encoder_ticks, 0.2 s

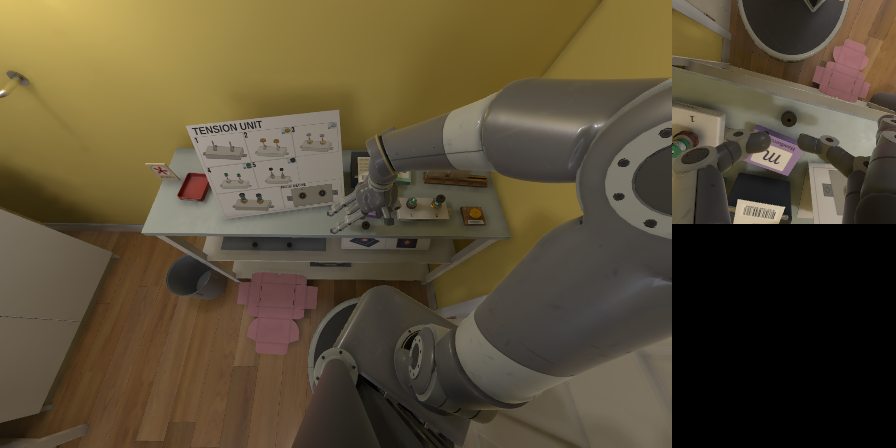R joints -15 14 33 128 -23 47 -90, 341 286 68, 0 0 -100, -69 72 0, 31, tips 0 -28 158, 30 120 161, 0 26 160, -30 120 161. Torso joints 684. Camera -8 190 712, 37 24 -90, 54 -84 0
1874,2203,2418,3509,1783,2582,1020,31,0,-28,158,30,120,161,0,26,160,-30,120,161,684

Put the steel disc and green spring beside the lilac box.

1924,2184,2435,3483,1788,2640,853,32,0,-29,158,30,124,157,0,26,160,-30,124,158,684
